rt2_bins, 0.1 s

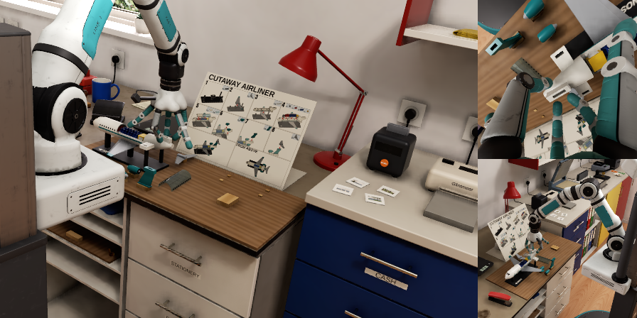R 563 166 128, 0 1 -100, 100 10 0, 37, tips 0 -26 146, 110 -36 132, 16 21 147, -15 22 147, -113 -37 129. Base. Camera -449 -786 661, 77 51 -39, 60 -79 13

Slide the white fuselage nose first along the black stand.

0 128 128 128 128 128 128 212 128 128 128 128 128 128 128 128 128 128 128 128 128 128 128 128 128 128
